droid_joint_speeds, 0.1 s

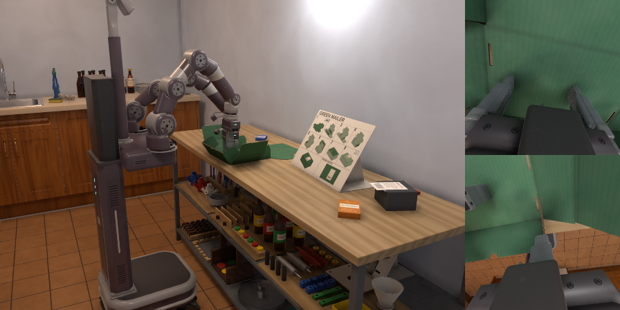R joints -9 23 11 106 1 44 9, 419 -132 107, -7 0 -100, -1 -100 0, 0. L joints -21 49 9 81 0 41 21, 506 21 15, 1 0 -100, 0 -100 0, 93. Torso joints 635. Base. Camera -478 -1796 602, 46 84 -28, 88 -48 -1

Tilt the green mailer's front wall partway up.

[0.03, 0.26, -0.05, -0.31, 0.00, 0.10, -0.03, 1.00, 0.00, 0.00, 0.00, 0.00, 0.00, 0.00, 0.00, 0.00, 0.000, 0.000, 0.000, 0.00]
